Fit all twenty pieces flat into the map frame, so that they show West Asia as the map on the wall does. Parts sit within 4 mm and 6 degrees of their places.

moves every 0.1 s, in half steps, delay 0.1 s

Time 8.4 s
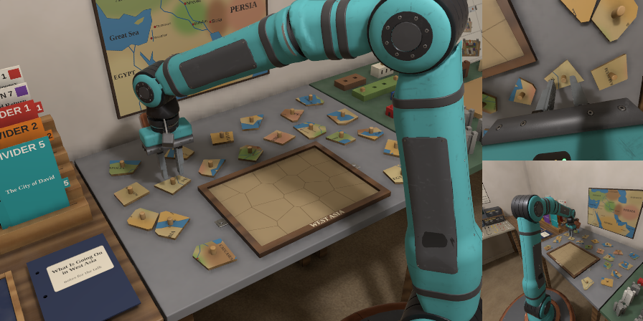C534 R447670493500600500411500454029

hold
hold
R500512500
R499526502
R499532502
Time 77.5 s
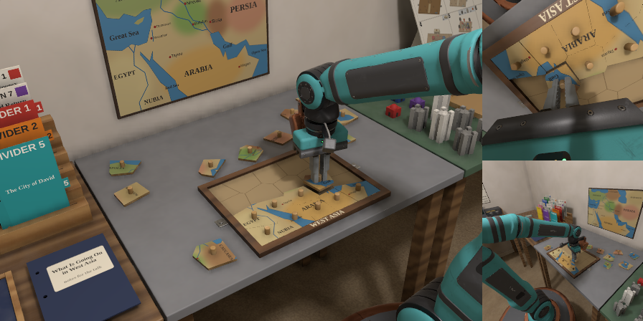C534 R533671485500600500405500469010

R501516498
R502516494
R500512494
R500506494
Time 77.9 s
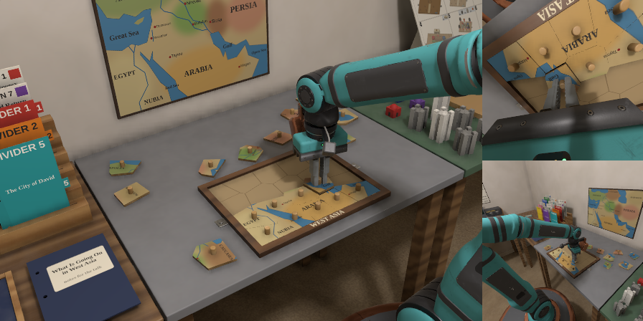C534 R533673485500600500405500469010

R499502496
hold
hold
R501500498500500500512
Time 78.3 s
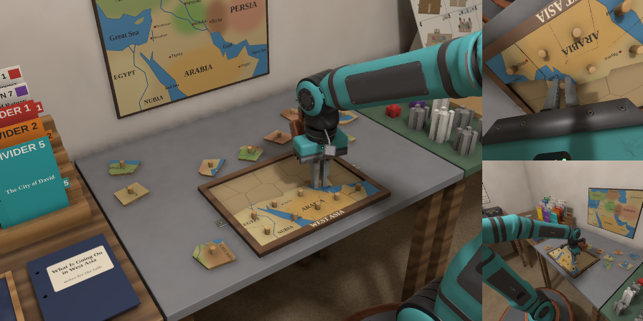C534 R533674484500600500405500469010

hold
hold
hold
R501486498500500500506
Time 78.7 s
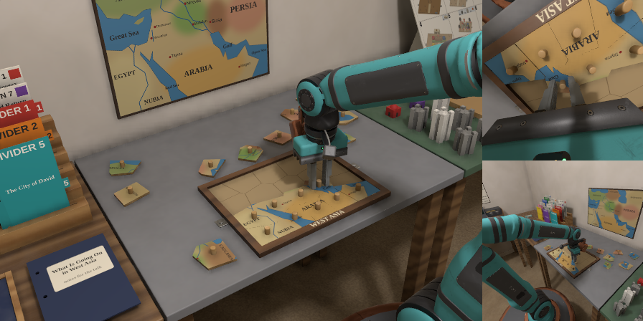C534 R533675484500600500405500469022

R501466498
R491454503
R474454508
R440466523
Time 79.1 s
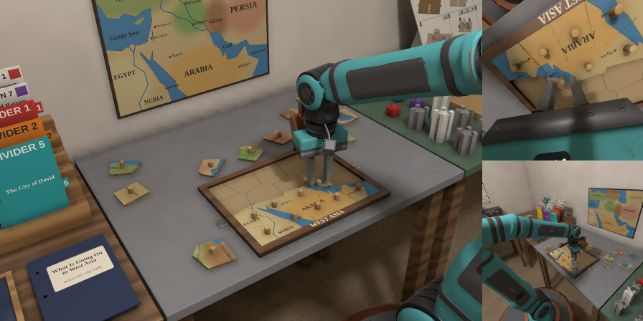C534 R532670484500600500405500469028

R399478541
R367490554500502500500
R346496561
R339498564
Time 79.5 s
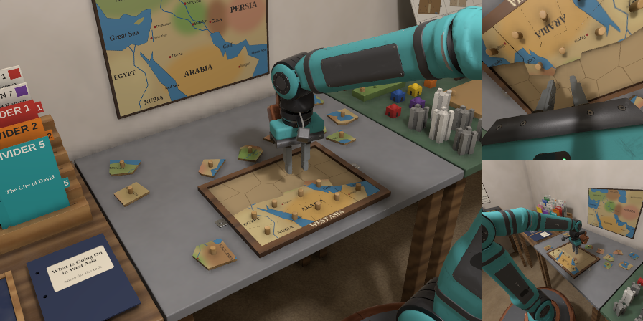C534 R517667490501600500405501470028

R335498565
R335500565
R335500565
R347504561
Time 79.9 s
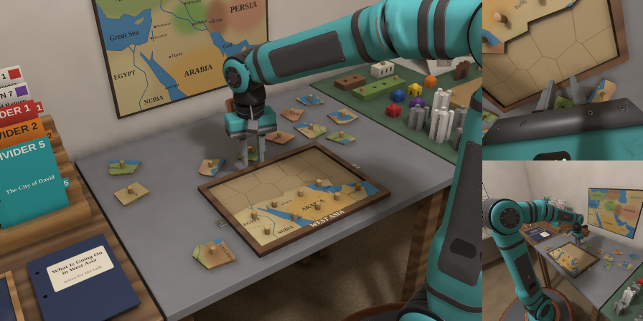C534 R492667501501600500405501470028

R368510553501502503500
R399514540
R433512527
R462510515
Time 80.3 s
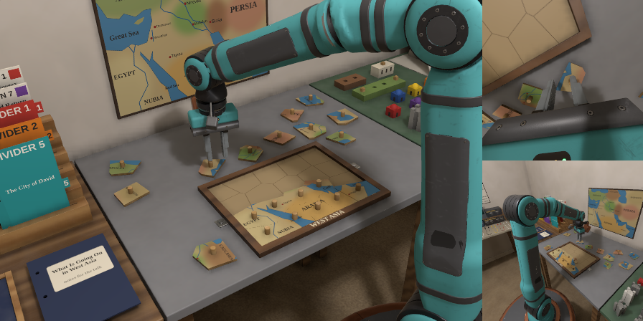C534 R471669509501600500404501471028

R483508507
hold
hold
hold
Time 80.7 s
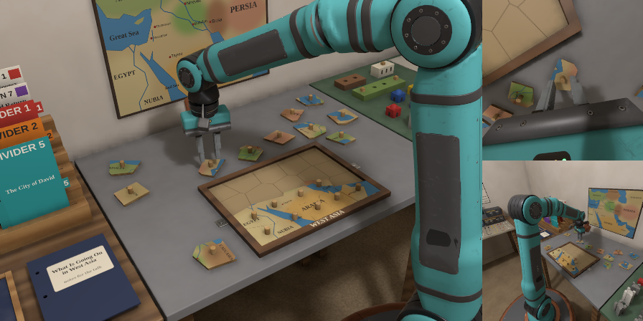C534 R468670510500600500404500471028

hold
hold
hold
hold
R504498499
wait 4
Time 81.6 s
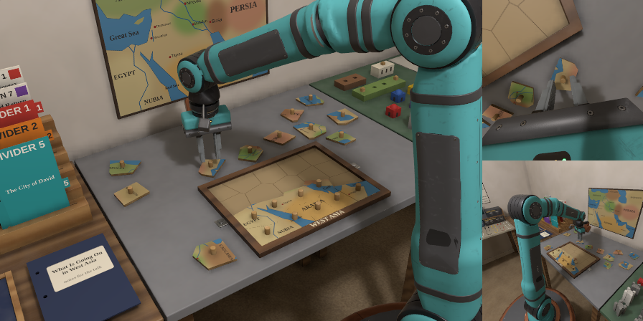C534 R468670511500600500404500471028

R500512500
R499526502
R499532502
R500528500
hold
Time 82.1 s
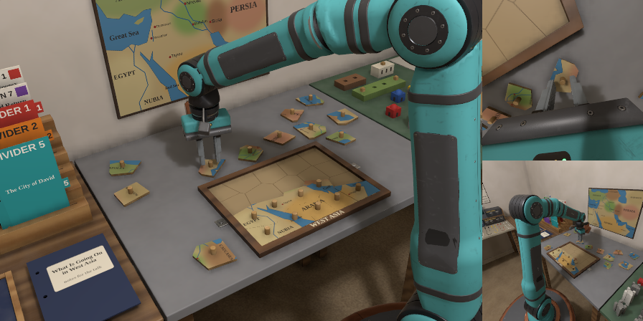C534 R468673511500600500404500471028

hold
hold
R502498499500500500472
hold
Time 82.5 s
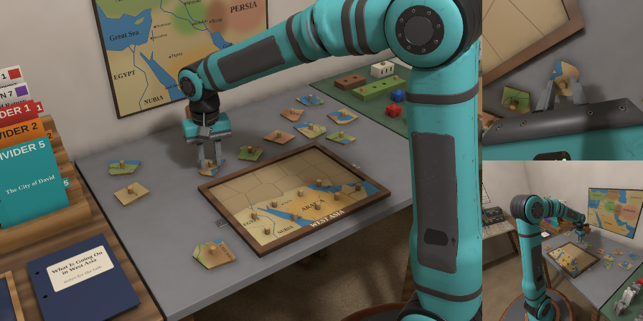C534 R468676511500600500404500471028

hold
hold
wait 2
R502470499
R504446499
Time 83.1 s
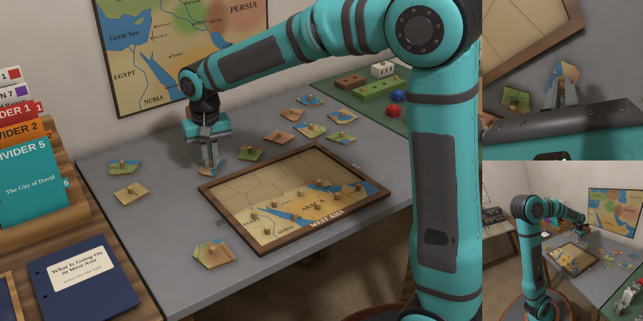C534 R468676511500600500404500471010

R520432496500506500500
R543440488500514500500
R586458478500530500500
R625476468500544500500
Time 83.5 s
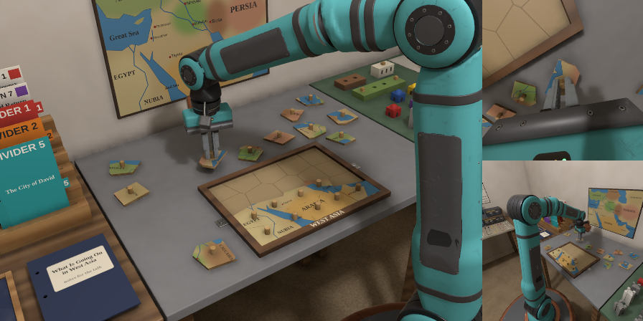C534 R470668511500600500404500473010

R655488461500554500500
R668494458500558500500
R671498456500558498500
R673500455500560498500
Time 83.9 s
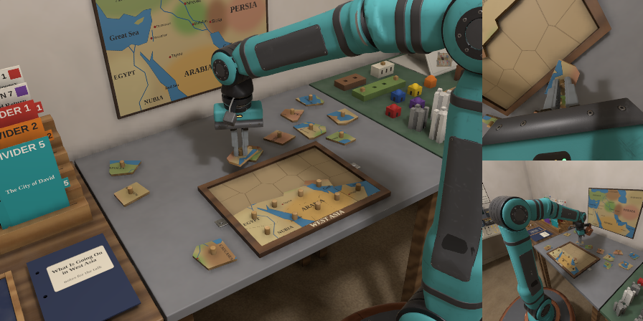C534 R491665506499600500400499498010

R674500455500560498500
R673498455500560498500
R674498454500560498500
R671500457499558498500
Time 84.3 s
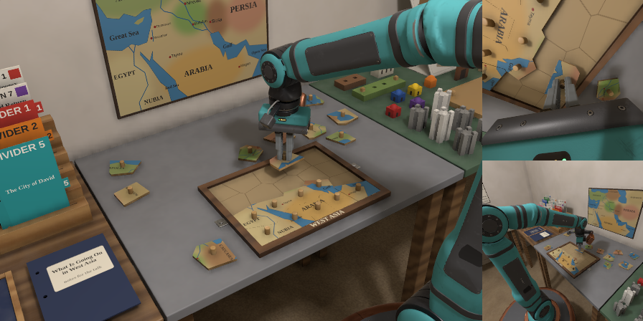C534 R517665499499600500405499530010

R652510460501552497500
R626520466501544497500
R588524476501532497500
R558522485501520497500
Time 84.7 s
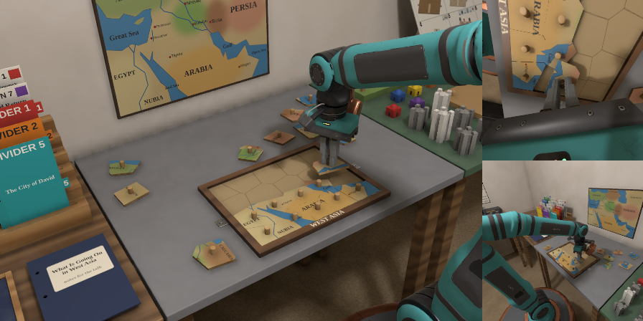C534 R541666493499600500417500556010

R531518492
R515514496500504500500
R506510498
hold
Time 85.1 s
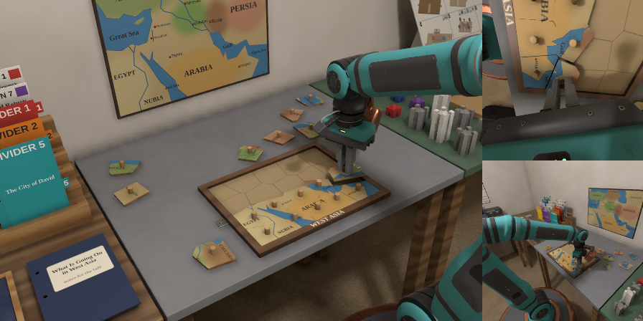C534 R549670491500600500422500563010

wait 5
R499498498
hold
hold
R499502498
R497508497
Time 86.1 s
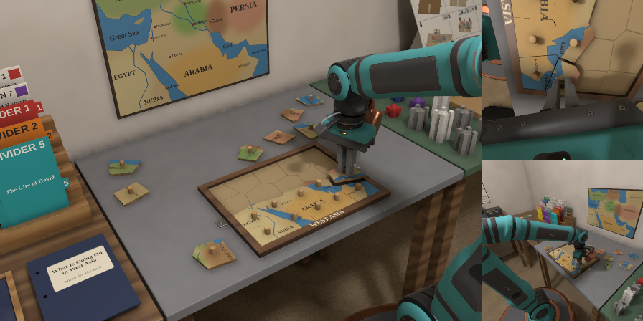C534 R549671491500600500423500563010

R497514497
R499516498
R500516497
R503512495
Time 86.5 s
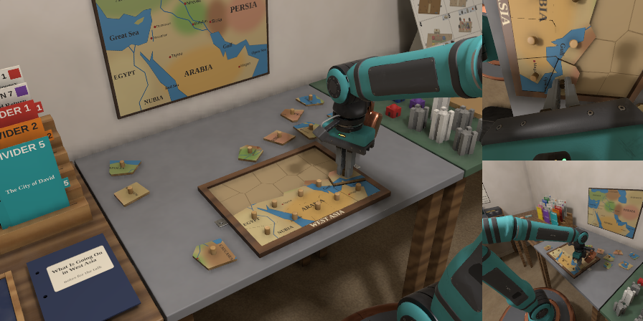C534 R548673491500600500423500563010

hold
hold
hold
hold
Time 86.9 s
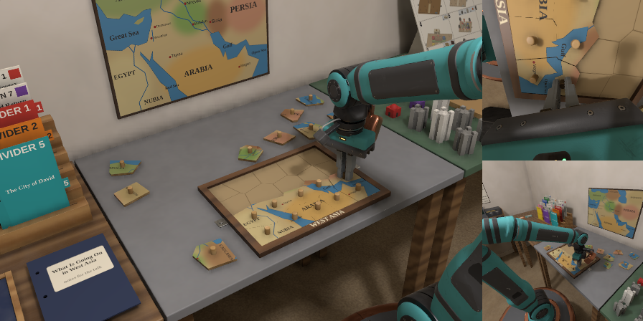C534 R549674491500600500423500563010

R500500497500500500512
hold
hold
hold
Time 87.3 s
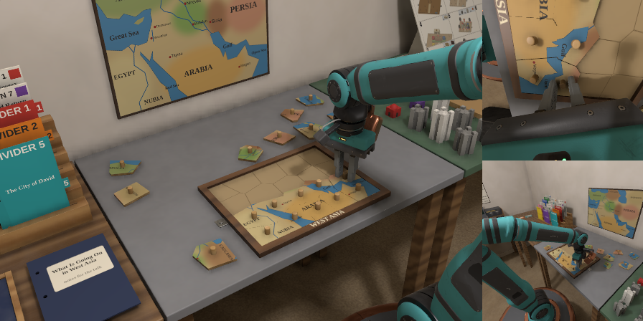C534 R549674490500600500423500563022

R500488500500500500506
R502468499
R499454508500502500500
R497452525500508500500
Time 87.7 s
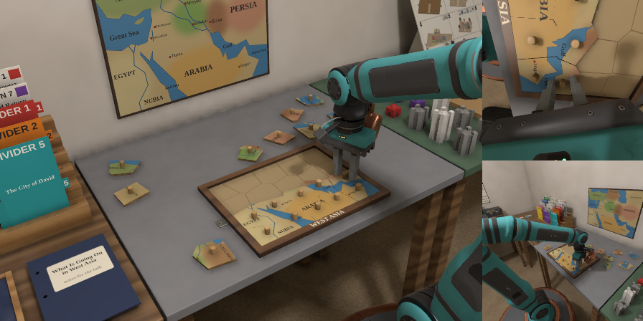C534 R549672491500600500423500563028

R494464562500516500500
R492478603500526500500
R488490638500534500500
R488496659500540500500
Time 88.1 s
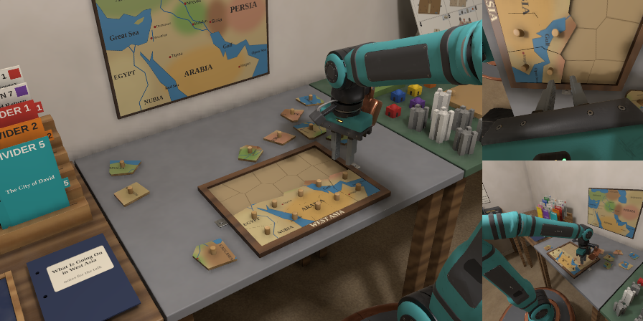C534 R548667501500600500429500570028

R485498667501542499500
R488498670501544498500
R486498669501544498500
R487500671502544501500
